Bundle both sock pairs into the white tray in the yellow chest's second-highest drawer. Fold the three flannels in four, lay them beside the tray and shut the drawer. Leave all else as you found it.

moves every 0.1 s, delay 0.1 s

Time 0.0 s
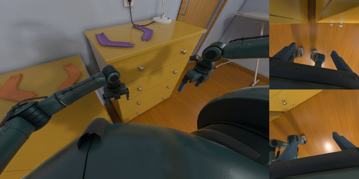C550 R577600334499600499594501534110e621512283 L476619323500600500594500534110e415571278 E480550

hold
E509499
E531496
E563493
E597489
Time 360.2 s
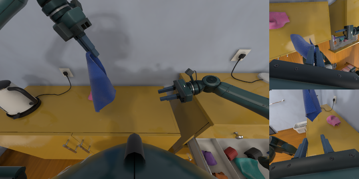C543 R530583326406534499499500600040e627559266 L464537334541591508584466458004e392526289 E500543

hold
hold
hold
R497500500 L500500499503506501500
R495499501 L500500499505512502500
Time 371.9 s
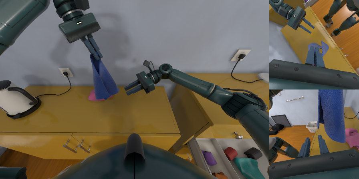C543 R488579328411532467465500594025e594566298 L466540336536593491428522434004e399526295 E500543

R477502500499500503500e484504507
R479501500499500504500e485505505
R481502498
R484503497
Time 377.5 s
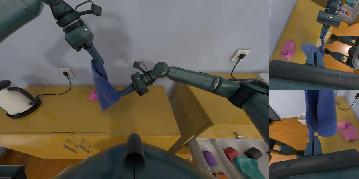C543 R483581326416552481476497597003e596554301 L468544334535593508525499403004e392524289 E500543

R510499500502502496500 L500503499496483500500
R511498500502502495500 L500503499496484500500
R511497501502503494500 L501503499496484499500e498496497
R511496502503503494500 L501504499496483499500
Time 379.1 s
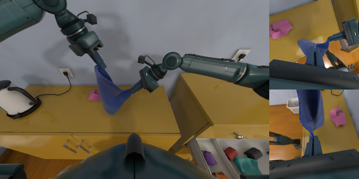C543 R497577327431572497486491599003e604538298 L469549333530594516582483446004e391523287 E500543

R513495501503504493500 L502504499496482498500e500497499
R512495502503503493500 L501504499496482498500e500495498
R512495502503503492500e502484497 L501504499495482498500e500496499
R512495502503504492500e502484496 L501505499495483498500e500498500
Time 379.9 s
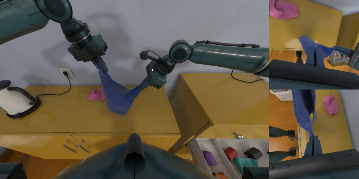C543 R507574328447584510493484599003e606528295 L470553332526595519597475493004e391521287 E500543

R511494501504504492500 L502504499496483498500
R511495501502503492500 L501504499496483497500
R509494501501502493500 L501504499496484496500
R508494502501502493500 L501504499497485496500
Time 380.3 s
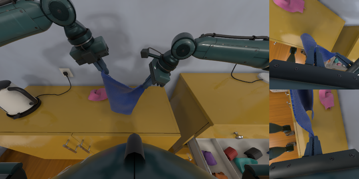C543 R512571329458589516496480598003e606524294 L470554332524595520594472519004e392520287 E500543

R508494501501503492500 L502504499497485496500
R508493501501503492500 L502503499497485496500
R508493501502503493500 L501503499497484495500
R508493501502503493500 L501503499497484495500
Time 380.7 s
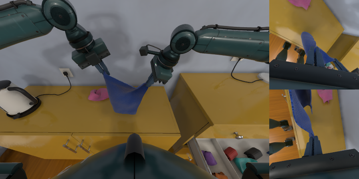C543 R516569330468593519497479598003e604520294 L471556331525594521586468540004e391521287 E500543

R508494501501502493500 L501504499497485496500e499498498
R508493502501502493500 L502504499497485496500e499497498
R508494501501503493500 L502503500497485495500
R508493501501503492500 L502503500496484495500
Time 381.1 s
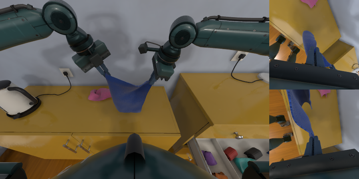C543 R519566330478595522498477597003e602516294 L472558331526594523572465560004e390520286 E500543

R508493501501502492500 L501504499496484496500
R508493501502502492500 L501504499497485496500
R508493501502503493500 L501504499497485496500
R507493501501503493500 L501504499497485496500
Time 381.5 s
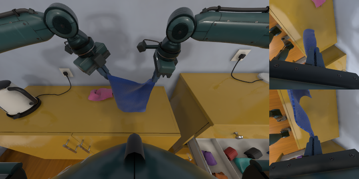C543 R523563331490597524499476597003e600512294 L472559331526593525554464576004e390521286 E500543

R507494501501503493500e493489499 L502503500497486496500
R505496501e496492498 L501502500498491497500
R502498500
hold
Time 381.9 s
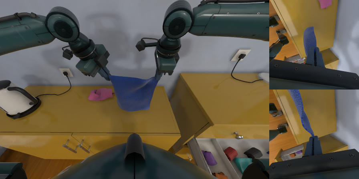C543 R525560331500597526500474597003e597508294 L473560331526593526537465586004e390521286 E500543

hold
hold
hold
L500500500500499500500
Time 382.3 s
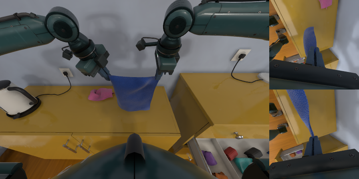C543 R525560331500597526500474597003e597508294 L473560331527593526537465586004e390521286 E500543

hold
hold
hold
hold
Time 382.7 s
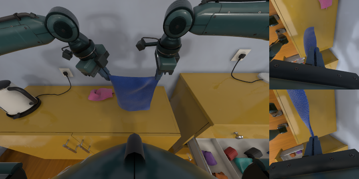C543 R525560331500597526500474597003e597508294 L473560331526593526536465586004e390521286 E500543

hold
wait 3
R500501500499500500500 L500500500500496504500
L500501500499492508500
R500501500498500500500 L500501501498491510500
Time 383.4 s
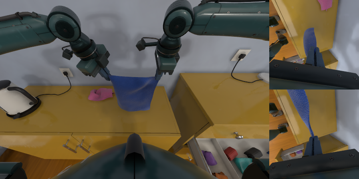C543 R525560331500597525500475597003e597508294 L473560331522594527535466588004e391520286 E500543

R500501500498500500500 L499501501498491510500e517485509
R499501500498500500500 L499501501498491509500
R500501500 L499501500498491509500
R500501500498500500500 L500501500498490510500
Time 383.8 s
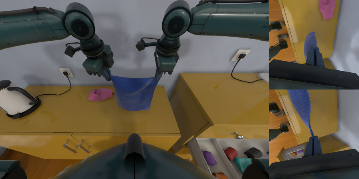C543 R525561331500598522500478598003e597508294 L473561331505596526527473592004e398515290 E500543

R500501501 L500501500498490510500
R500501501498500500500 L500501500498491509500
R500501500498500500500 L499501499498491509500
R500501500498500500500 L499501499499491510500
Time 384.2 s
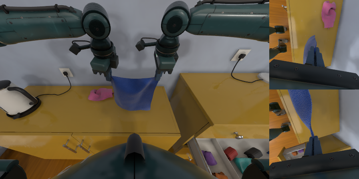C543 R525562331500598519499481598003e596509295 L472562331486596523516480597004e408510295 E500543

R500501500498500500500 L500500499499492509500
L501500500499495506500
L500500500
L499500500500499500500
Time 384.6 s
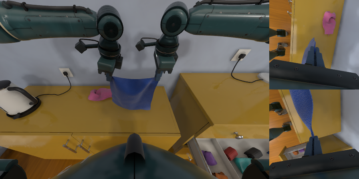C543 R525562331500599517499483599003e596509295 L472562331475595520510482598004e413508297 E500543

hold
hold
hold
hold
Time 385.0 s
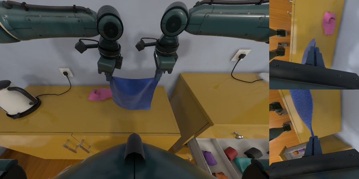C543 R525562331500599517499483599003e596509295 L472562331476595520510481598004e413508297 E500543

hold
hold
hold
hold
hold
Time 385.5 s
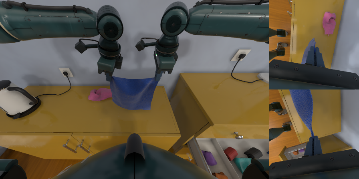C543 R525562331500599517499483599003e596509295 L472562331476595520510481598004e413508297 E500543

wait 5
R501500500
R502500500 L498500500
R504500500 L496500500
R505500500 L495500500499500500500
R505500500 L495500500
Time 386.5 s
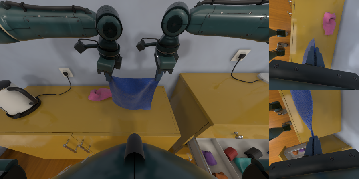C543 R526562331500599517499483599003e597510295 L471562331476595520510482598004e412508296 E500543

R505500500 L495500500
R504500500 L496500499
hold
L499500500
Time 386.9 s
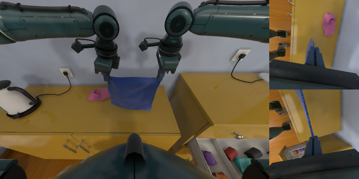C543 R528562331500599517499483599003e598510294 L469562331476595520510482598004e411509296 E500543

hold
hold
hold
hold
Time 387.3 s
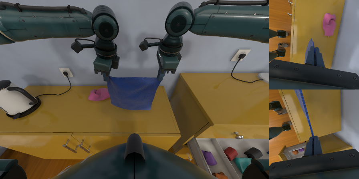C543 R528562331500599517499483599003e598510294 L469562331476595520510482598004e410509296 E500543

hold
L500500500
hold
hold
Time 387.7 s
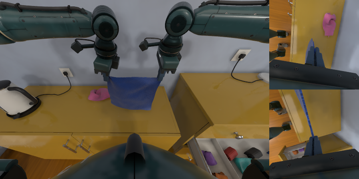C543 R528562331500599517499483599003e598510294 L469562331476595520510482598004e411509296 E500543

hold
hold
hold
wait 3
R500501498 L500501498
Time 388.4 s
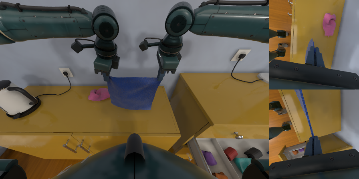C543 R528562331500599517499483599003e598510294 L469562331476595520510482598004e411509296 E500543

R500507488499500500500 L500506488498501499500
R500512477497500500500 L500512476495503498500
R500514471496500500500e505501497 L501515471494504497500e490504497
R499515471496500499500 L501516471494503497500
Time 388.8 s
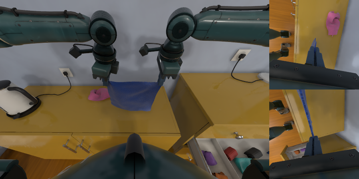C543 R528565325500599515499485599003e600511294 L469565324478596517513486598004e409510296 E500543

R499516473496500500500 L501516473493503497500
R500516478495500500500 L500516478493503498500
R500516486 L500516485496502499500
R500516493 L500516492
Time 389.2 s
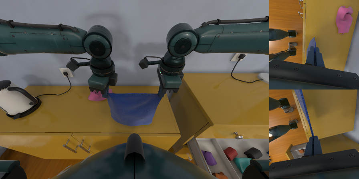C543 R528572314500600509499491600003e601513293 L470572314482598509517494598004e405513295 E500543

R500516499 L500516500
R500515505 L500515505
R500513510501500500500 L500513510
R500511513 L500511513501500500500
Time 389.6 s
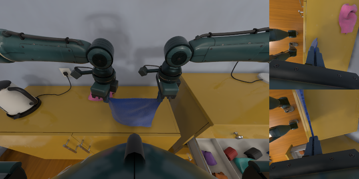C543 R528579315500600509499491600003e601516295 L470579314482598509517494598004e405516296 E500543

R500509515502501500500e497502503 L500509515
R500509517e497502503 L500508517502501500500
R500508518502500500500 L500508517
R501508518502500500500 L500508518502501500500
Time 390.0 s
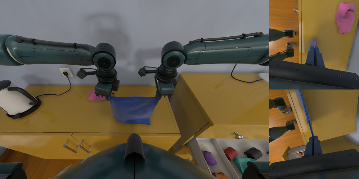C543 R528583321500599511499489599003e600517296 L470583321482598511518492598004e406519298 E500543

R501509518502500500500 L500509519502500500500
R500510520502500500500 L499511520502500500500
R500513522502500500500 L499513522502500500500e503504503
R501515524503500500500 L499515524503501500500
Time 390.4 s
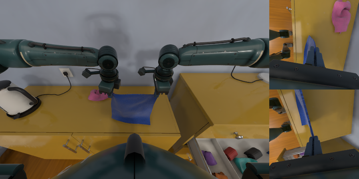C543 R528587330500599514499486599003e599520298 L470587329483597514518489598004e407521299 E500543

R501517525504500500500 L500516526504501500500
R500517527504500500500 L500518527504501500500
R500518528504500500500e491508507 L499518528503501500500
R501518528504501500500e490507507 L499518528503500500500
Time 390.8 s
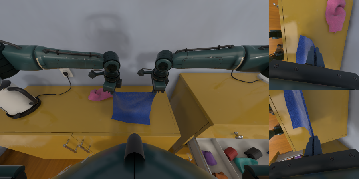C543 R528594341500598519499481598003e596524301 L470594340483597519519485597004e410525301 E500543

R501518528504501500500 L500518527504500500500
R501518528504500500500 L500518527504501500500
R501518527504500500500 L499519528504501500500
R500518528504500500500 L499518528504501500500e510509505
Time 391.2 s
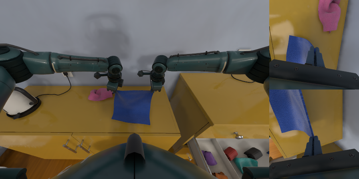C543 R528602352500597524499476597003e592528304 L470602352483596523520480596004e414530304 E500543

R500518528504500500500 L499518528504501500500
R501518527504500500500 L499518528504500500500
R501518528504501500500 L499519528504500500500
R501517526504501499500 L499517526504501500500
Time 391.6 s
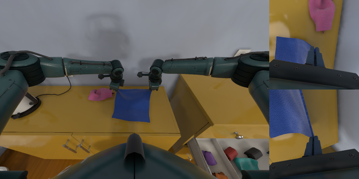C543 R527610364500596528499472596003e587534307 L469610364483595528520476595004e419535306 E500543

R501511516 L499510516
R501504506501500500500 L499503506
hold
hold
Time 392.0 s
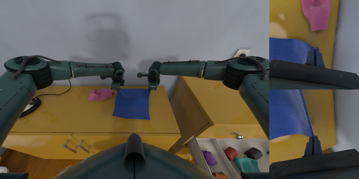C543 R527613370500595531499469595003e583538308 L469613369483594531522473594004e422539308 E500543

hold
R500499492502500500500e505494498 L499500495501500500500
R499499483503500500500e508491497 L498500489502501499500
R498498478504501500500 L498499487502502499500
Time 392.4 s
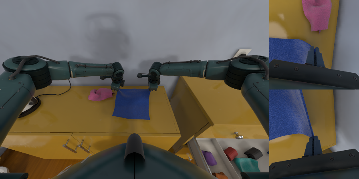C543 R527613367500595532499468595003e584537308 L469613368484594531522472594004e421538307 E500543

R497499478503501500500 L498499487501502499500
R497501479503500500500 L499501487501502499500
R497502479503500500500 L498502486502501499500
R497504480505500500500 L498504486502502500500e490498496
